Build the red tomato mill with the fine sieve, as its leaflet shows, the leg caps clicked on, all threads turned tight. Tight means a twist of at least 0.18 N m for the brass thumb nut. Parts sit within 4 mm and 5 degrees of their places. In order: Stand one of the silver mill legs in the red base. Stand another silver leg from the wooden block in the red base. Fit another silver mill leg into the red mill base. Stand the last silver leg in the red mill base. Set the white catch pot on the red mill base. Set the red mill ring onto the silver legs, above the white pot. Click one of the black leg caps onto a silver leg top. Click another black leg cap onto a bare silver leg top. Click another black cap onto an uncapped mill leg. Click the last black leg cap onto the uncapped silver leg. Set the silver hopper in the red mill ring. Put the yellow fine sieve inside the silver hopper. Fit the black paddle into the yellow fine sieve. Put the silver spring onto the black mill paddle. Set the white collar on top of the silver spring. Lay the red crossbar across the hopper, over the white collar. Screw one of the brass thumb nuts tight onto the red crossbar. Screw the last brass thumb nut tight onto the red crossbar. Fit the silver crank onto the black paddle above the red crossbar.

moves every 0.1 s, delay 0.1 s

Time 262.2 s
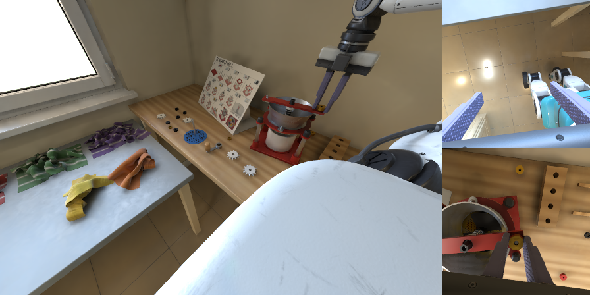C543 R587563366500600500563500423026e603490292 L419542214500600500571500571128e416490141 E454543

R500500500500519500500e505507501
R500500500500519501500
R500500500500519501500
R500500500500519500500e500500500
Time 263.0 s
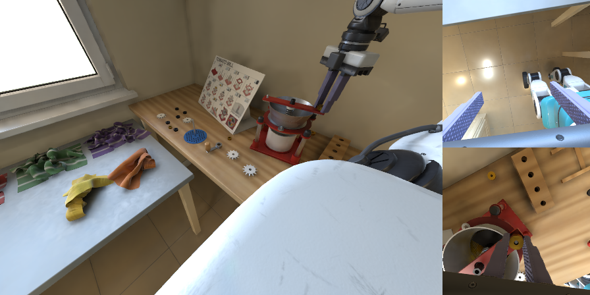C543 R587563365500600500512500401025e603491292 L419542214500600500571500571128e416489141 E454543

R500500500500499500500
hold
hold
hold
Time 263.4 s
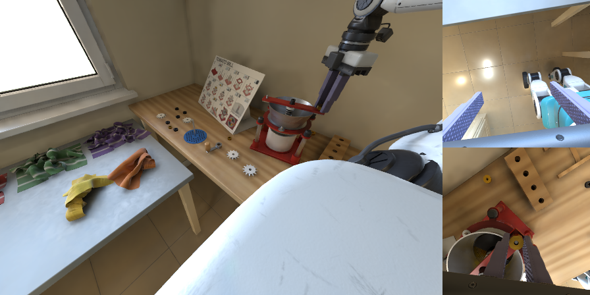C543 R587563365500600500508500400025e603491292 L419542214500600500571500571128e416489140 E454543

hold
R499500500500503500500
R499500500500507500500
R500500500
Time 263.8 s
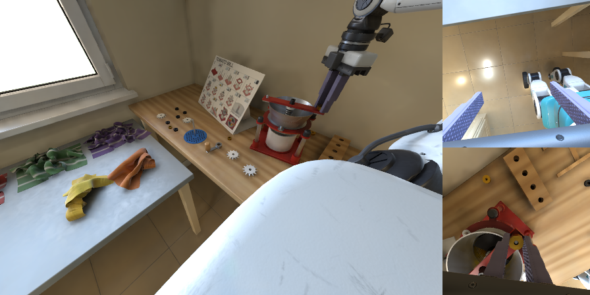C543 R587563365500600500504500400025e603491292 L419542214500600500571500571128e416489141 E454543

hold
R500500501500502500500
hold
hold
R500500500500502500521
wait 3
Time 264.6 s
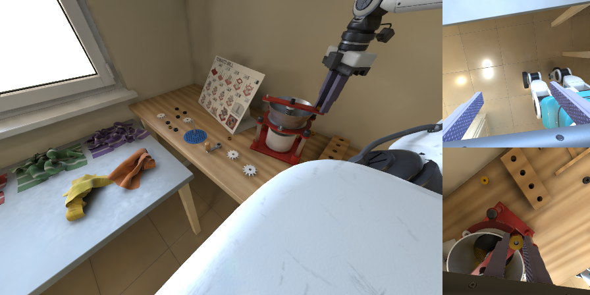C543 R587563365500600500502500400033e603491292 L419542214500600500571500571128e416489141 E454543

hold
R500500500500500500500
R500493500500498500500e502503500
R500480500500495499500e504506501
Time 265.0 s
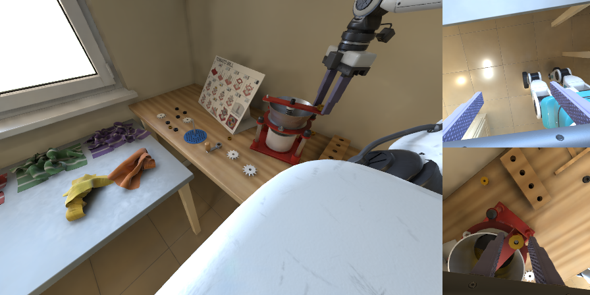C543 R587563365500600500502500400046e603491292 L419542214500600500571500571128e416489141 E454543

R505474505500488498500
R513478514500480496500
R521496523501477495500
R526519530501479496500
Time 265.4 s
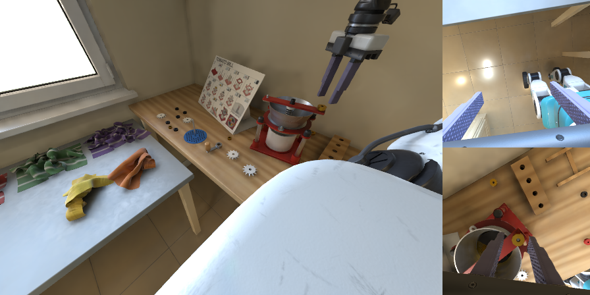C543 R591553370504600501524500403046e604494297 L419542214500600500571500571128e416489141 E454543

R529534533502480496500
R529539533502481496500
R528539532503482496500
R527541531503481496500
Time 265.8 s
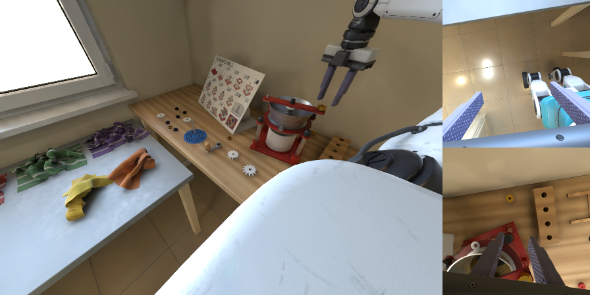C543 R603568383508600505552500415046e605505306 L419542214500600500571500571128e416489140 E454543

R524544529503481496500
R521547526504481497500
R516547520504481497500
R510545513504483497500
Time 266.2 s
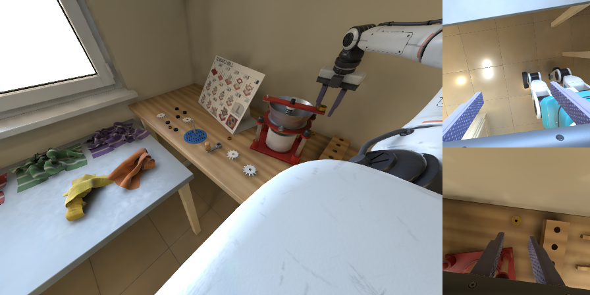C544 R613587395510599511575500434046e606516313 L419542214500600500571500571128e416489140 E454543

R506539508503486498500
R503531505503489498500
R501520502502493499500
R500508500
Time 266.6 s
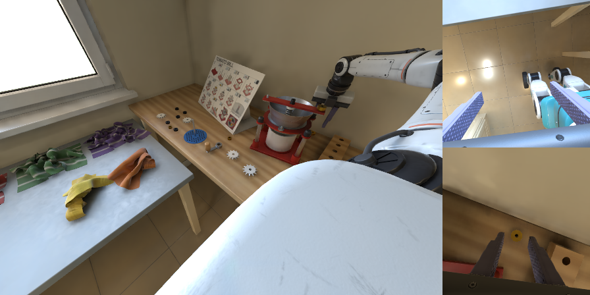C543 R616603398510598517586500450046e606520313 L419542214500600500571500571128e416489140 E454543

hold
hold
R500500500
R500502500
R501510500
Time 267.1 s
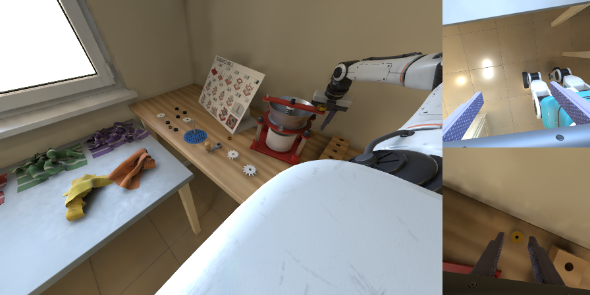C543 R616604398510598518587500451046e606520313 L419542214500600500571500571128e416489141 E454543

R501518500
R501519500
R501517500
R501513500
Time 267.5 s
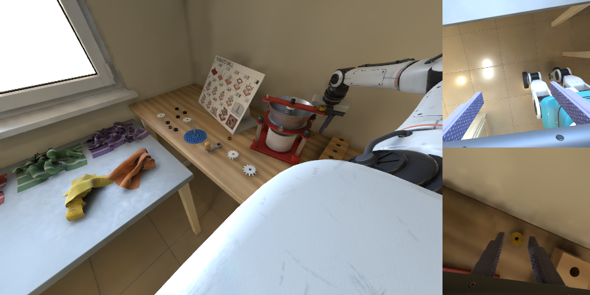C543 R616611398510598518587500451046e606522315 L419542214500600500571500571128e416489140 E454543

R500509500
hold
R500501500
R500500500500500499460
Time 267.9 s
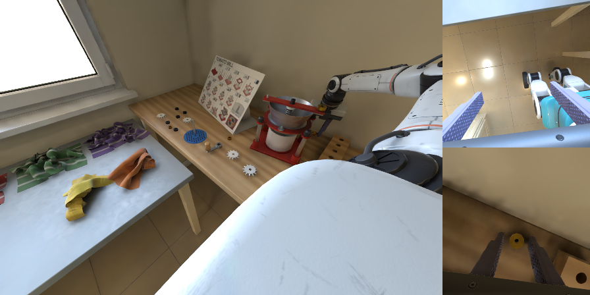C543 R616615398510598518587500451046e606523316 L419542214500600500571500571128e416489141 E454543

R500500500500500499460
R500500500500500500460
hold
R500500500500500500474
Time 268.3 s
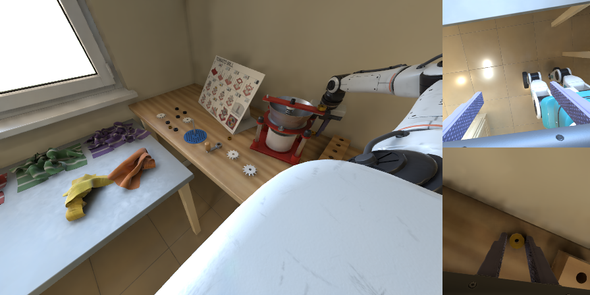C543 R616615398511598518587500451026e606523316 L419542214500600500571500571128e416489141 E454543

hold
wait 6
R500499499
hold
hold
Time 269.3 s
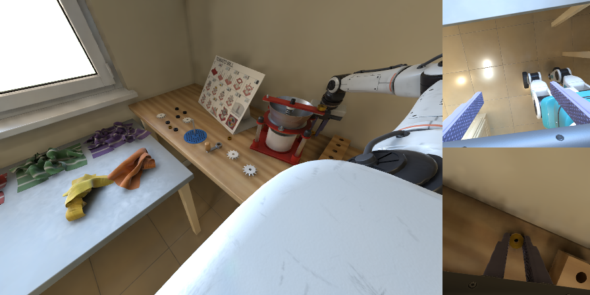C543 R616615398511598518587499451025e606523315 L419542214500600500571500571128e416489141 E454543

hold
R500489500500497500500
R499475501500493500500
R495462501500487500500
R490455501500481500500e503485490
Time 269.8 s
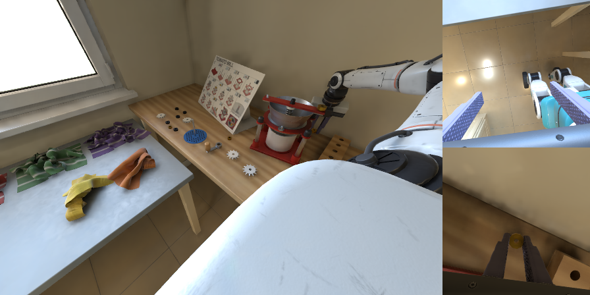C543 R616607398509598519591499458025e607520313 L419542214500600500571500571128e416489141 E454543

R483450503500477500500e501485492
R476449505500475501500
R468451506500475501500
R463455507500476500500
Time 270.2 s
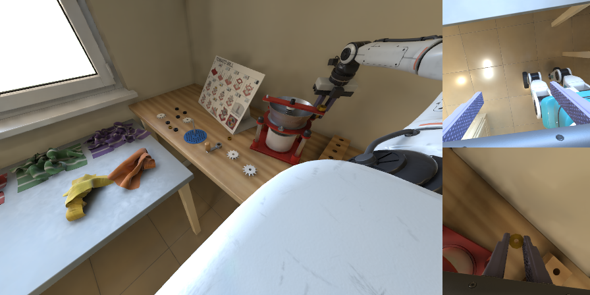C543 R607585400502598521600500492025e607515311 L419542214500600500571500571128e416489141 E454543

R459458506500476500500
R457460505500476500500
R456459504500476500500e486498515
R456459501500476500500e483490515
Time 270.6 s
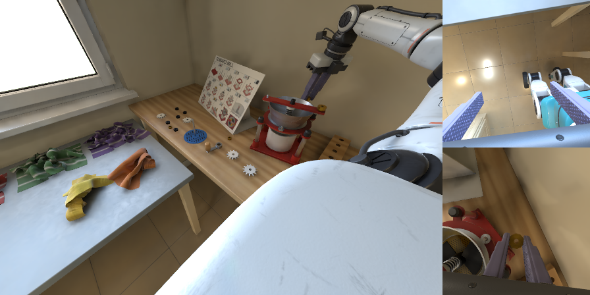C543 R589566402495598520596499529025e602515317 L419542214500600500571500571128e416489141 E454543

R456459498500476501500e481482511
R456458495500476501500
R456458491500477501500
R456460489501476501500
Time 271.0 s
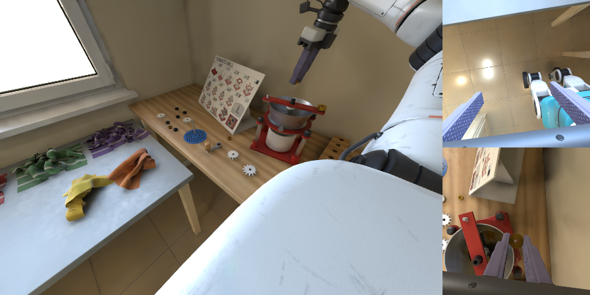C543 R570548401488598516579499562025e593505321 L419542214500600500571500571128e416489141 E454543

R458466488501474501500
R461475487500473501500
R467493488500472500500
R475510491500472500500
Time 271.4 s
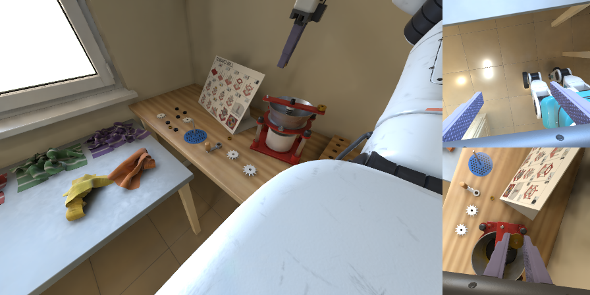C543 R551535396482598511548499588025e585498323 L419542214500600500571500571128e416489141 E454543

R484527494500474501500
R491538496500477501500
R497536498500482501500
R499528499500487500500
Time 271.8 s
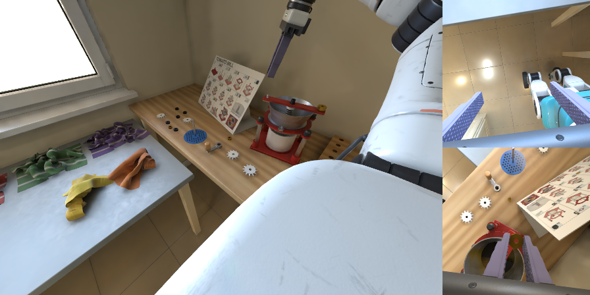C543 R545548393479598503512499599025e588506325 L419542214500600500571500571128e416489140 E454543

R500515499
hold
R500500500500500500500
R500500500
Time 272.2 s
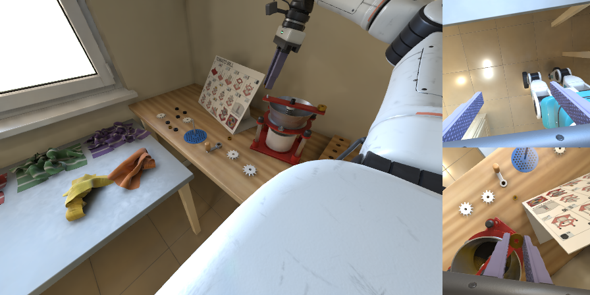C543 R545553393479598502503499600025e589508326 L419542214500600500571500571128e416489141 E454543

hold
R501500499
R504506497
R506512495499500500500
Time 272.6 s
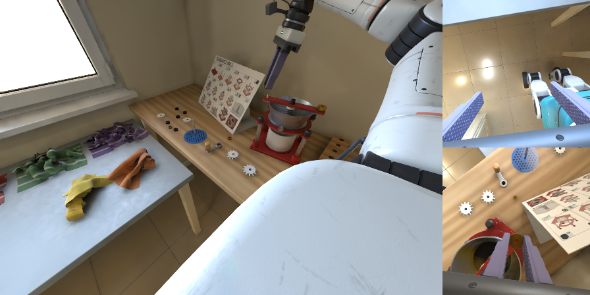C543 R545554392479598502503499600025e590509326 L419542214500600500571500571128e416489141 E454543

R505512496
R502509498e504504498
R500507499
R500505500
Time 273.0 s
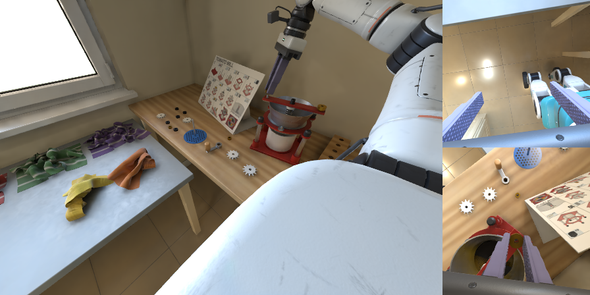C543 R547559391479598501503500600025e592512325 L419542214500600500570500571128e416489141 E454543

R500505500
R500505500
R500503500
hold
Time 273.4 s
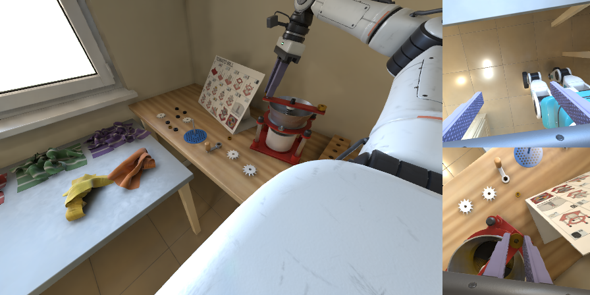C543 R547560391479598501503500600025e593513325 L419542214500600500571500571128e416489141 E454543

hold
R500502500500500500511
hold
hold
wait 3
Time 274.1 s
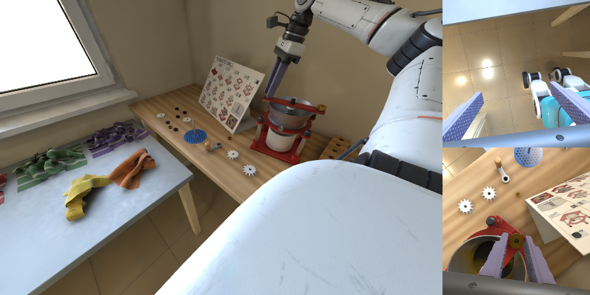C543 R547561391479598501503500600036e593514325 L419542214500600500571500571128e416489141 E454543

R500499500500500499500
R500500500500500494500
R500501500500500489500
R500501500499500487500
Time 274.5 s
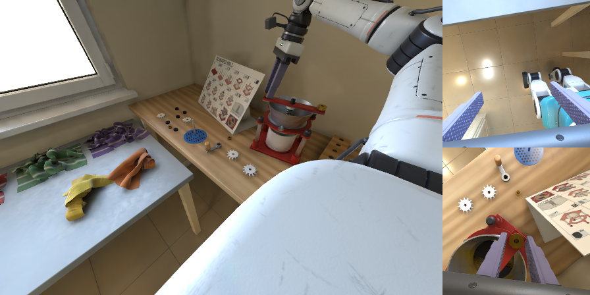C543 R547561391485599501503500600036e590509326 L419542214500600500571500571128e416489141 E454543

R500501500500500488500
R500501500500500492500
R500501500
hold
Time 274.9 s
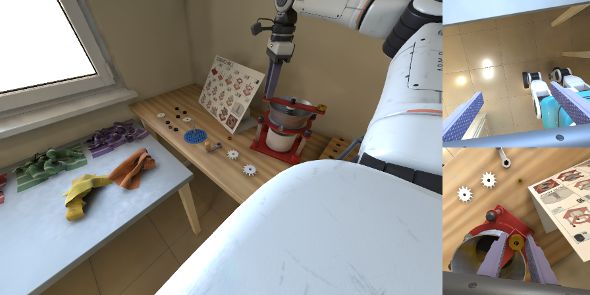C543 R547561391500600500503500600036e584504327 L419542214500600500571500571128e416489141 E454543

R500500500500500501464
hold
hold
hold
